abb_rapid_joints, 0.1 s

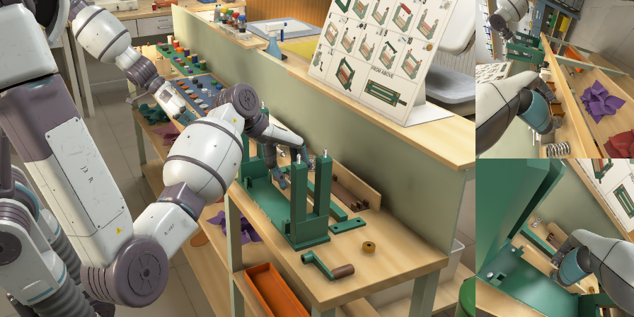R joints 19 17 -34 116 -10 -89 30, 564 -87 58, 2 -21 -98, 100 1 2, 3, tips 21 49 152, 29 72 153, 6 73 154. L joints 75 83 -116 106 22 14 -15, 487 430 19, 65 2 -76, -7 100 -4, 27, tips 21 -35 153, 30 -82 154, 6 -83 155. Torso joints 560. Base. Camera 77 -1001 672, 32 82 -47, 92 -38 -4
T_ROB_R: MoveAbsJ [19.2,16.8,-34.0,116.3,-10.4,-89.3,30.3], vmax, fine, tool0;
T_ROB_R: g_MoveTo 3.2;
T_ROB_R: Set_thumb [20.7,49.0,152.5];
T_ROB_R: Set_index [29.4,72.3,153.5];
T_ROB_R: Set_middle [5.5,72.8,153.5];
T_ROB_L: MoveAbsJ [74.8,82.8,-116.3,106.5,21.5,13.8,-14.9], vmax, fine, tool0;
T_ROB_L: g_MoveTo 27.3;
T_ROB_L: Set_thumb [21.4,-35.0,152.9];
T_ROB_L: Set_index [29.9,-82.4,154.4];
T_ROB_L: Set_middle [5.9,-82.9,154.6];
Set_torso [559.8];
Set_base [0.0,0.0,0.0];

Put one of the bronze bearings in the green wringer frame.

T_ROB_R: MoveAbsJ [19.3,16.8,-34.0,116.4,-10.4,-89.4,30.2], vmax, fine, tool0;
T_ROB_R: g_MoveTo 5.3;
T_ROB_R: Set_thumb [20.6,47.3,152.6];
T_ROB_R: Set_index [29.3,72.5,153.3];
T_ROB_R: Set_middle [5.5,74.5,153.6];
T_ROB_L: MoveAbsJ [74.9,82.8,-116.3,106.5,21.4,13.7,-14.8], vmax, fine, tool0;
T_ROB_L: g_MoveTo 12.6;
T_ROB_L: Set_thumb [23.4,-66.1,141.9];
T_ROB_L: Set_index [29.7,-62.5,147.7];
T_ROB_L: Set_middle [6.5,-70.9,150.3];
Set_base [0.0,-0.1,0.0];
